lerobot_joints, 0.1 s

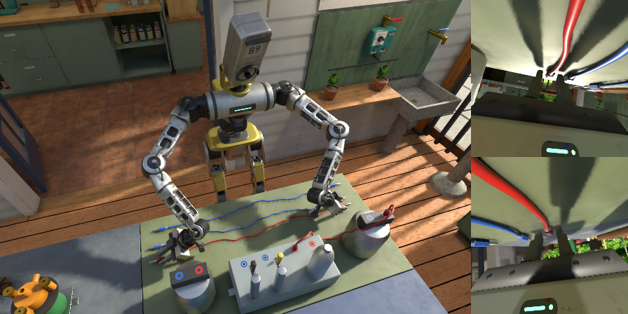R joints 76 41 -106 70 47 -93 -50, 509 -447 20, 1 -77 -64, 100 1 0, 27. L joints 77 31 -109 74 54 -102 -38, 495 349 18, -2 77 -64, -100 -2 0, 27. Torso joints 416. Base. Camera 999 -289 1016, -67 19 -72, 28 96 -1
{"right_j1.pos": 76.1, "right_j2.pos": 41.1, "right_j3.pos": -106.3, "right_j4.pos": 70.5, "right_j5.pos": 46.8, "right_j6.pos": -93.0, "right_j7.pos": -50.1, "right_grip.pos": 25, "left_j1.pos": 77.4, "left_j2.pos": 31.1, "left_j3.pos": -108.8, "left_j4.pos": 74.4, "left_j5.pos": 53.5, "left_j6.pos": -102.1, "left_j7.pos": -38.0, "left_grip.pos": 24, "t1.pos": 415.6, "forward.pos": 0.0, "left.pos": 0.0, "turn_left.pos": 0.0}

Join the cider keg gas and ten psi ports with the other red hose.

{"right_j1.pos": 75.6, "right_j2.pos": 40.8, "right_j3.pos": -106.3, "right_j4.pos": 70.0, "right_j5.pos": 46.6, "right_j6.pos": -92.6, "right_j7.pos": -49.9, "right_grip.pos": 0, "left_j1.pos": 77.1, "left_j2.pos": 31.3, "left_j3.pos": -108.7, "left_j4.pos": 74.3, "left_j5.pos": 53.4, "left_j6.pos": -101.6, "left_j7.pos": -37.8, "left_grip.pos": 0, "t1.pos": 415.7, "forward.pos": 0.1, "left.pos": 0.0, "turn_left.pos": 0.0}
